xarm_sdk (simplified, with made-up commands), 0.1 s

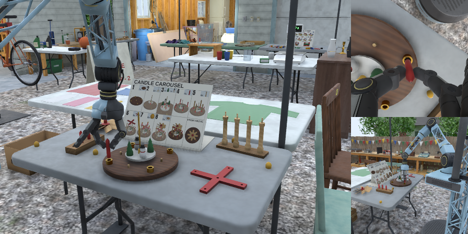R 584 45 109, -6 5 -100, -71 70 8, 9, tips 0 -18 175, 30 108 170, 0 15 177, -30 108 170. Base. Camera -28 -978 578, 65 69 -30, 72 -69 -1
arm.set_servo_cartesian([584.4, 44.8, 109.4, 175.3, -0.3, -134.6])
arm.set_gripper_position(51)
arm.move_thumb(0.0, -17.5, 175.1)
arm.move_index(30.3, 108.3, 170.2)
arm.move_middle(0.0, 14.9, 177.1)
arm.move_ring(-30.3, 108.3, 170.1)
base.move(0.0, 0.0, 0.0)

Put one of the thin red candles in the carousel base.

arm.set_servo_cartesian([584.5, 45.8, 107.2, 175.4, -0.3, -134.6])
arm.set_gripper_position(0)
arm.move_thumb(0.0, -6.2, 170.6)
arm.move_index(30.3, 108.2, 170.3)
arm.move_middle(0.0, -3.6, 169.5)
arm.move_ring(-30.3, 108.2, 170.3)
